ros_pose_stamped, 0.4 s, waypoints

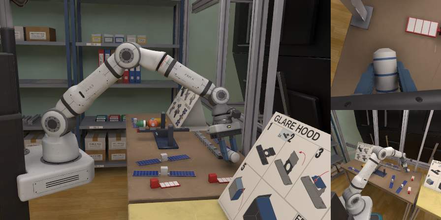R 503 -532 46, -5 -38 -92, -99 16 -1, 35. Base. Camera -297 -1170 429, 60 77 -21, 79 -61 2
pose: {position: {x: 0.5027, y: -0.5322, z: 0.0456}, orientation: {x: 0.635, y: -0.748, z: 0.129, w: 0.145}}
gripper: {position: 0.0345}
base: {forward: 0.0000, left: 0.0000, turn_left: 0.000}

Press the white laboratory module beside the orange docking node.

pose: {position: {x: 0.5323, y: -0.3972, z: 0.0728}, orientation: {x: 0.747, y: -0.643, z: 0.127, w: 0.111}}
gripper: {position: 0.0011}
